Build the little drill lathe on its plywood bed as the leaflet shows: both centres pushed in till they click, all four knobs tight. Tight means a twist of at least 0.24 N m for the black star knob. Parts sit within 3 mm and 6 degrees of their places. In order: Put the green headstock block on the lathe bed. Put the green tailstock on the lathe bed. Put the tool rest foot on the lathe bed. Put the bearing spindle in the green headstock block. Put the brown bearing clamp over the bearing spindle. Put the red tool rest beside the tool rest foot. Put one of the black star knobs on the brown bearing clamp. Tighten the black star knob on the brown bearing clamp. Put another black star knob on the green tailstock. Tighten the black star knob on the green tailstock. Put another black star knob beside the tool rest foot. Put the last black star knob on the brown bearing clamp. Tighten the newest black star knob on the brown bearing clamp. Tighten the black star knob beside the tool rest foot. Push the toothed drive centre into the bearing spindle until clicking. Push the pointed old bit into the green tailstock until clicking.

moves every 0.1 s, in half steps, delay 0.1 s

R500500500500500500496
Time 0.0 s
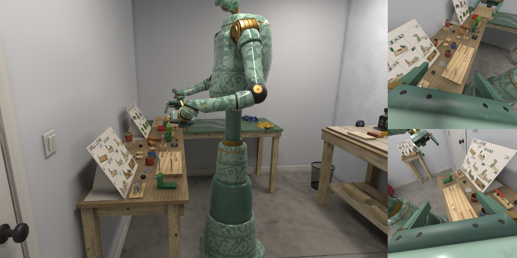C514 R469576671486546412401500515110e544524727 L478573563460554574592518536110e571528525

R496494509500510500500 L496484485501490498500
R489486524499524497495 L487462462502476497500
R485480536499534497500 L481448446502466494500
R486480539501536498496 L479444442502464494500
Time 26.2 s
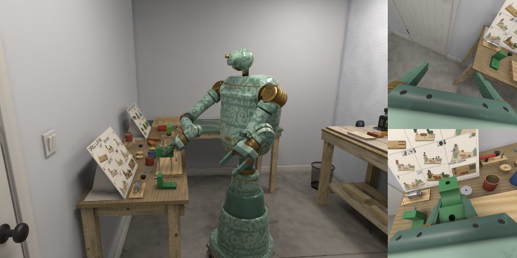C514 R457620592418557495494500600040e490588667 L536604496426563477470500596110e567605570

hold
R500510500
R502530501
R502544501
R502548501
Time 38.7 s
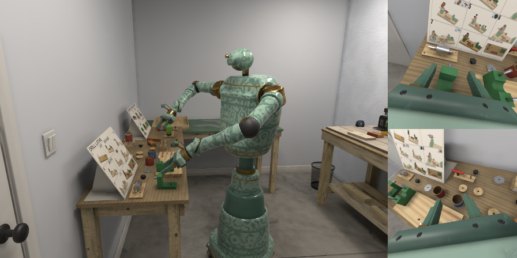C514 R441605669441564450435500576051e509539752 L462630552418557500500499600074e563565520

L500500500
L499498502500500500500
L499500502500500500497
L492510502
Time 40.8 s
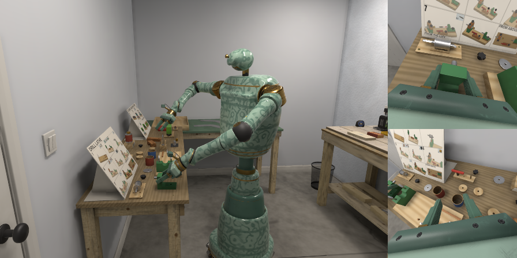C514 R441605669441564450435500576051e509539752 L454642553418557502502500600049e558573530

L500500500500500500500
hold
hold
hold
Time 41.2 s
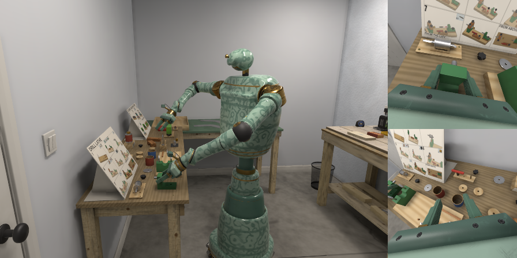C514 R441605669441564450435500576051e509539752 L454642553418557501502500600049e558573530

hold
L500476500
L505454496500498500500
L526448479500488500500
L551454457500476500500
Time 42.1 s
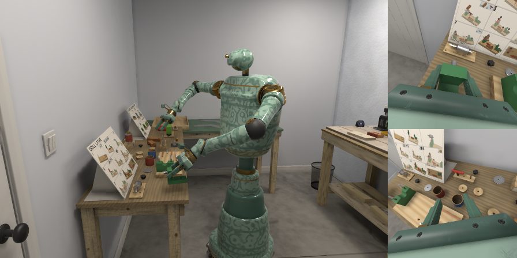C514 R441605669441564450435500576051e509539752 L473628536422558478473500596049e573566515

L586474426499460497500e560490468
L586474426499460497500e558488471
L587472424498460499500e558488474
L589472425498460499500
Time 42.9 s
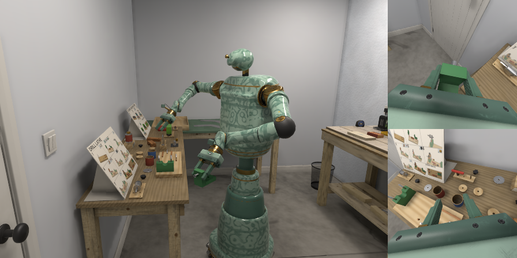C514 R441605669441564450435500576051e509539752 L511617505448560440425501566049e600561504

L552484458500476500500
L518494483500490500500
L502498497
hold
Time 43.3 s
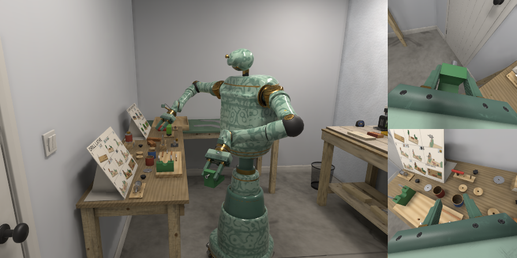C514 R441605669441564450435500576051e509539752 L517615499455560434418501557049e604560504

hold
B499498501
B499495501
B498491500
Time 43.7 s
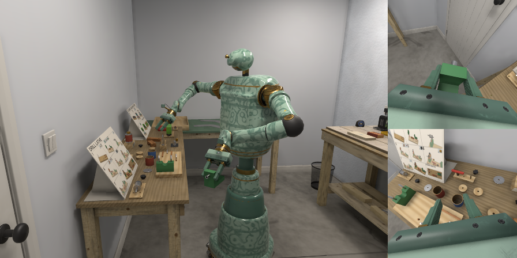C514 R441604669441564450435500576051e509539753 L518615500455560434418501557049e604560505

B497487499
B497484500
B496481500
B495477500
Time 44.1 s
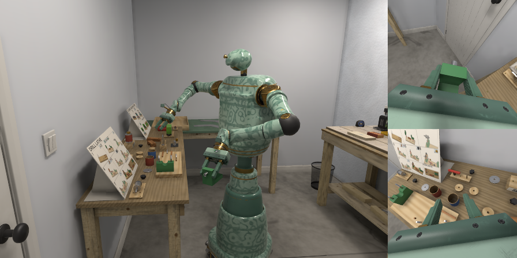C514 R438605676441564450435500576051e507539759 L515615506455560434418501557049e602560511

B494473500
B493470500
B493467500
B493465500
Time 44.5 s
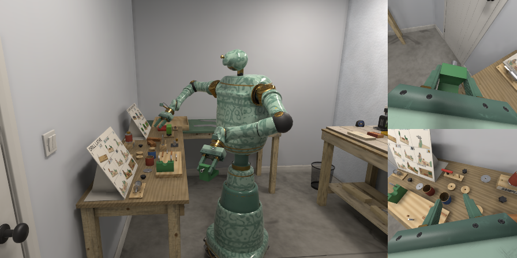C514 R435605689441564450435500576051e503539772 L512615519455560434418501557049e598560523

R500500500 B492462500
B491459500
B491457500
B490456499
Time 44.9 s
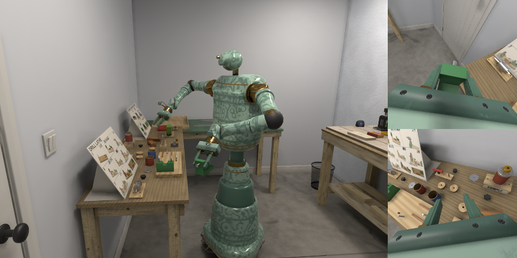C514 R430605706441564450435500576051e498539789 L506615536455560434418501557049e593560540

B490454499
B490452500
B490451500
B489450500
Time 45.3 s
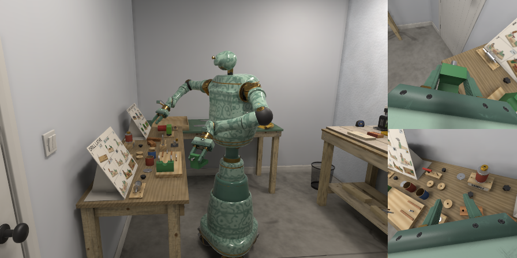C514 R423605726441564450435500576051e492539809 L500615556455560434418501557049e586560560

B489449500
B489449500
B489449500
B489449500
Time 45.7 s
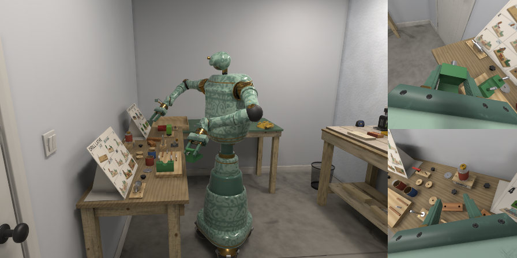C514 R417605747441564450435500576051e486539830 L494615577455560434418501557049e580560582

B489450500
B489451499
B490452499
B490453500
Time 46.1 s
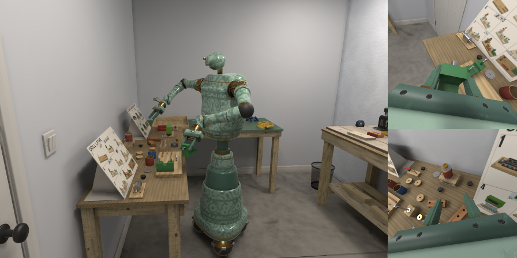C514 R411605768441564450436500576051e480539851 L487615598455560434418501557049e573560602

B490454500
B491456500
B491459500
B491461500
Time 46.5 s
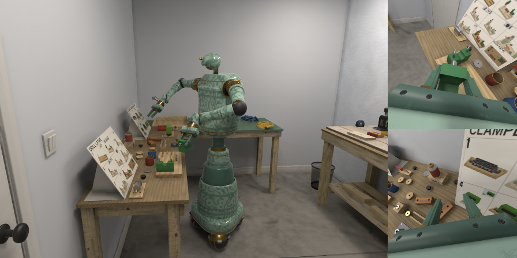C514 R405605787441564450436500576051e474539870 L482615617455560434418501557049e568560621

B492463500
B493466500
B493469500
B494472500
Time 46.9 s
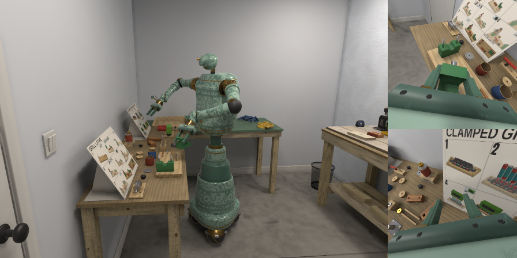C514 R401605802441564450436500576051e470539884 L477615631455560434418501557049e564560636

B495475500
B495478500
B496482500
B497486500
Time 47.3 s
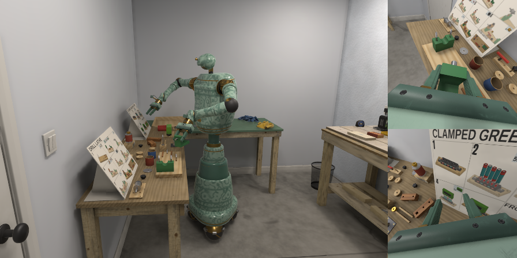C514 R398605811441564450436500576051e467539893 L474615641455560434418501557049e561560645

B498489500
B499493500
hold
hold
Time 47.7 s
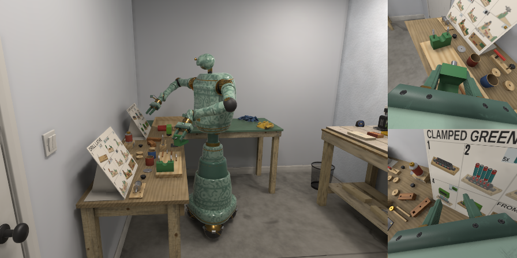C514 R397605814441564450436500576051e466539897 L473615644455560434418501557049e560560648

hold
L488508504500486500500
L472516510499470502500
L465520513497464501500
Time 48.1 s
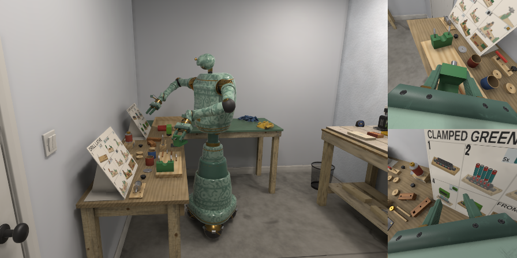C514 R397604814441564450436500576051e466539896 L472616644459560431414500552049e557561648

L465520513497464501500
L469520513499464502500
L469518513498464503500
L468518515497464501500
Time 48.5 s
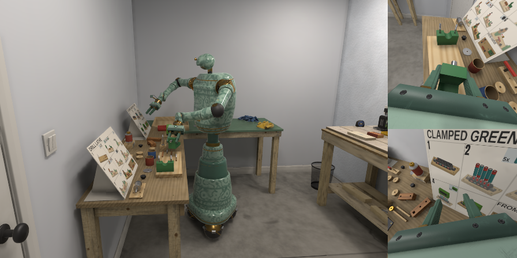C514 R397605814441564450436500576051e466539896 L464622647481559421403500523049e537572658

L467518516497464501500
L467520516499464502500
L471518514499468502500
L483510510499480502500
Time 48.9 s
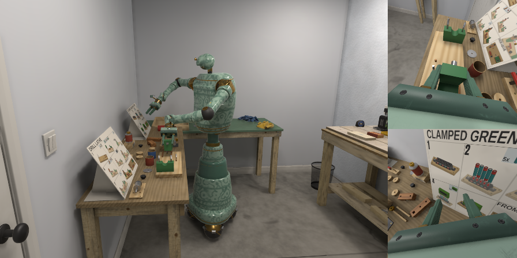C514 R397605814441564450436500577051e466539896 L457626650502558418400500497049e522578670

hold
hold
hold
L500506500
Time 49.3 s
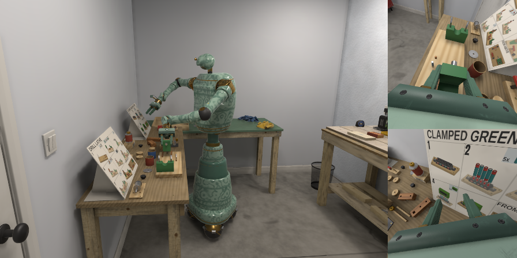C514 R397605814441564450436500576051e466539896 L456626650504558418400499494049e521579672

L498512499
L500512500
L502510501
L503512499
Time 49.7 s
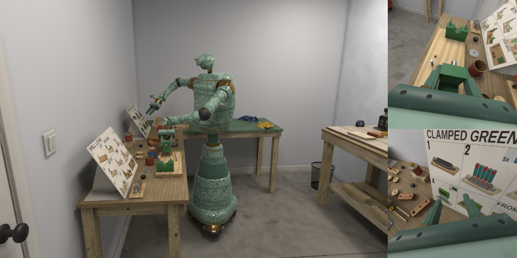C514 R397605814441564450436500576051e466539896 L456629650504557418400499494049e520579672

L500510500
L500506500
hold
hold
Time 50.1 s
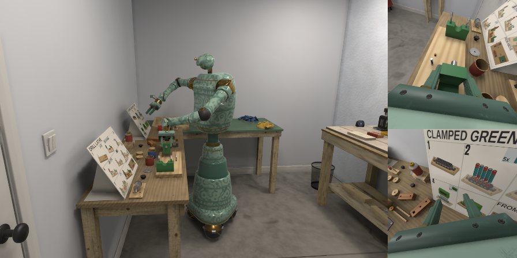C514 R397605814441564450436500576051e466539896 L456631650504557418400499494049e520580673

L502498501
L502500501498500499500
L499510502499500494500
L497518501499500490500
L497516501
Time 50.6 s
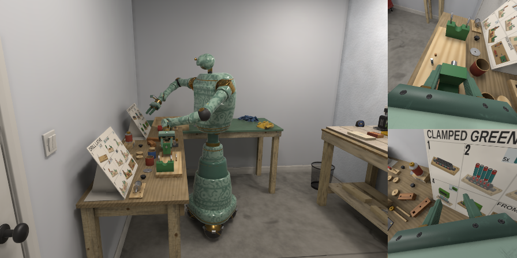C514 R397605814441564450436500576051e466539896 L456632650506557418400502494049e518580675

L500510500501500498500
L500504500
L500502500
L500502500501500503500
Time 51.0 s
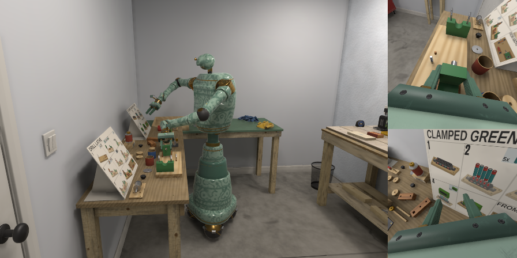C514 R397605814441564450436500576051e466539896 L455634650507557418400504494049e518580676

L502504501499500504500
L504508501500500507500
L504510501498500506500
L503504499499500504500
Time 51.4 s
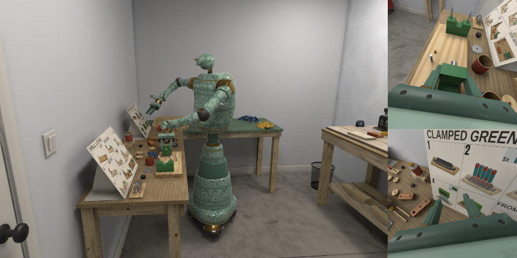C514 R397605814441564450436500576051e466539896 L456636650505557418400500494049e519581675

L502502501
hold
hold
L502502501500500500512
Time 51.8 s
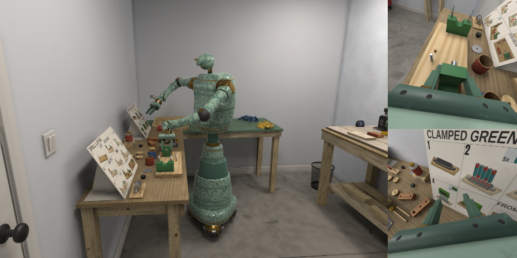C514 R397605814441564450436500576051e466539896 L456636650504557418400499494049e519581675

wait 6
L500498500
hold
hold
L500500500
hold
hold
R511522473501514498500 L499470516e496490495
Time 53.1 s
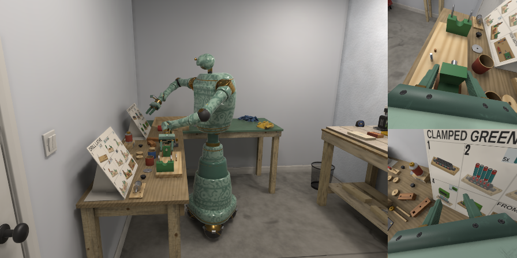C514 R397605814441564450436500576051e466539896 L456637650505557418400499494061e519581675

R517544446501530498503 L500442529
R519548433502538501500 L504432527500508500500
R520548434501538503500 L513438516501518498500
R523548434501538503500 L523452501501528498500
